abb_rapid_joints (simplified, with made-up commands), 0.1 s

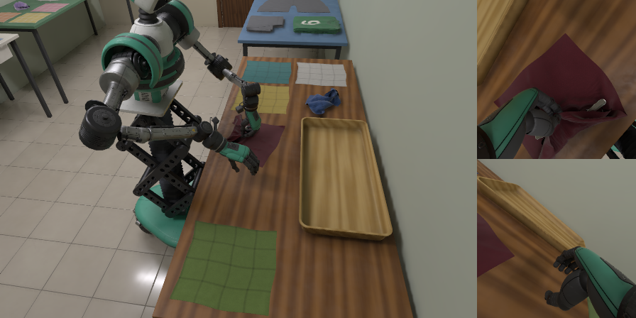R joints 17 86 -48 130 8 -43 81, 423 -292 866, 21 1 -98, 98 1 21, 49, tips 14 15 124, 21 80 125, 4 79 125, -13 80 122, -27 82 109. L joints 41 13 -58 92 38 -102 41, 363 -8 814, -59 19 -78, -75 23 62, 0, tips 16 -51 120, 23 -56 126, 4 -56 126, -12 -50 121, -28 -52 109. Torso joints 294. Base. Camera 567 -1150 1680, -14 74 -66, 99 16 -3
T_ROB_R: MoveAbsJ [17.4,85.6,-48.3,129.7,7.8,-43.0,81.2], v10, fine, tool0;
T_ROB_R: g_MoveTo 49.4;
T_ROB_R: Set_thumb [14.4,14.9,124.0];
T_ROB_R: Set_index [21.5,79.6,125.0];
T_ROB_R: Set_middle [4.2,79.0,125.4];
T_ROB_R: Set_ring [-12.8,80.0,121.9];
T_ROB_R: Set_little [-27.2,82.1,109.1];
T_ROB_L: MoveAbsJ [40.9,12.8,-57.9,92.0,38.4,-102.4,40.7], v10, fine, tool0;
T_ROB_L: g_MoveTo 0.0;
T_ROB_L: Set_thumb [15.8,-51.3,120.0];
T_ROB_L: Set_index [23.4,-56.0,125.6];
T_ROB_L: Set_middle [4.4,-55.7,125.9];
T_ROB_L: Set_ring [-12.0,-49.7,121.2];
T_ROB_L: Set_little [-27.7,-51.6,109.3];
Set_torso [294.3];
Set_base [0.0,0.0,0.0];

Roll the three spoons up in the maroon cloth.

T_ROB_R: MoveAbsJ [17.5,85.7,-48.3,129.8,7.9,-43.0,81.3], v10, fine, tool0;
T_ROB_R: g_MoveTo 49.7;
T_ROB_R: Set_thumb [14.5,14.6,124.0];
T_ROB_R: Set_index [21.5,79.8,125.0];
T_ROB_R: Set_middle [4.3,79.1,125.4];
T_ROB_R: Set_ring [-12.8,80.2,122.0];
T_ROB_R: Set_little [-27.2,82.3,109.1];
T_ROB_L: MoveAbsJ [42.2,13.1,-59.6,90.7,40.1,-101.2,41.3], v80, fine, tool0;
T_ROB_L: Set_thumb [19.8,-75.4,105.1];
T_ROB_L: Set_index [19.8,-35.6,116.1];
T_ROB_L: Set_middle [4.9,-44.3,119.7];
T_ROB_L: Set_little [-27.6,-52.0,109.3];
